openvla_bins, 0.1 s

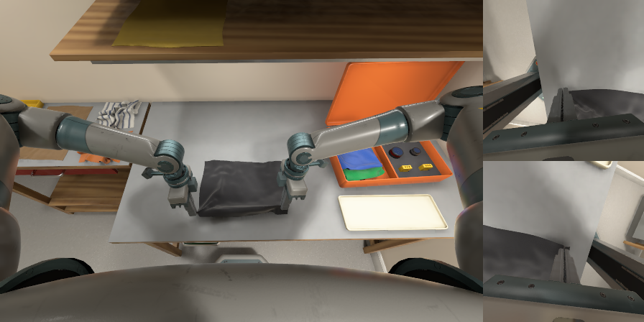R 152 157 712, -3 73 68, 7 68 -73, 2. L -171 176 698, 7 72 69, -7 -68 73, 2. Base. Head 0 58. Camera 1537, 0 -53 -85

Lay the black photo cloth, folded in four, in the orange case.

128 130 130 126 128 127 4 128 130 130 126 127 127 1 128 128 128 128 128
